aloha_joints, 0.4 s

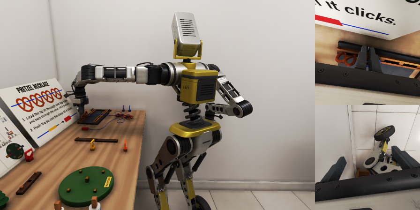R joints -58 0 19 135 15 -80 94, 80 -302 661, 0 -2 -100, -96 30 0, 110. L joints 90 66 -110 69 97 -72 -124, 462 500 815, 0 0 -100, 82 -58 0, 7. Torso joints 362. Base. Camera -709 678 1208, 80 -53 -27, -54 -84 4
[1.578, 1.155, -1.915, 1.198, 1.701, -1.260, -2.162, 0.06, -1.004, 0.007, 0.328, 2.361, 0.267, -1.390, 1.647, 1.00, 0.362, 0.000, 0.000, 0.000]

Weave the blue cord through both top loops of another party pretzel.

[1.614, 1.159, -1.954, 1.215, 1.616, -1.197, -2.123, 0.00, -1.002, 0.007, 0.327, 2.356, 0.266, -1.387, 1.646, 1.00, 0.363, 0.000, 0.000, 0.000]
